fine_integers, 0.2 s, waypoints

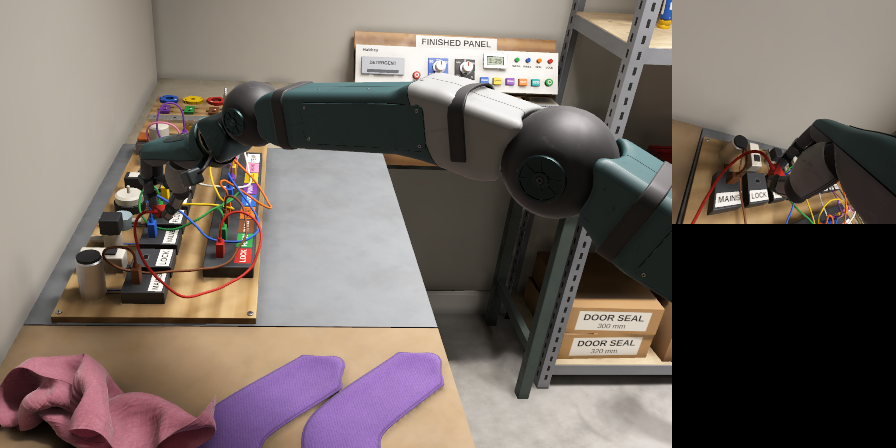R 820 339 163, 23 8 -97, 89 39 24, 5, tips 16 32 124, 16 60 125, 7 45 62. Base. Camera 14 584 608, 72 -49 -49, -53 -85 6
81969,33895,16260,16249,24965,2969,491,1643,3250,12398,1603,6009,12513,685,4474,6243,0,0,0

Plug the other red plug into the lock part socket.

82782,32464,16279,18838,23945,4976,0,1828,4624,11990,1749,4726,12068,684,4476,6232,-2,0,1
